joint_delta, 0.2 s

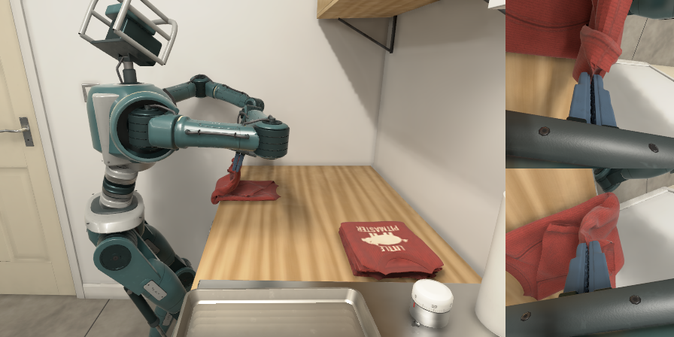R joints 85 32 -86 113 -80 77 16, 350 -22 963, -19 29 -94, -87 40 30, 2. L joints 103 29 -109 94 113 -89 -54, 419 130 961, -29 9 -95, -86 41 30, 2. Torso joints 394. Base. Camera -3 -1076 1329, 35 88 -32, 93 -37 -1

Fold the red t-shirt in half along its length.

R489502489481480494476498 L489481487472490520488498 T501 B500500500
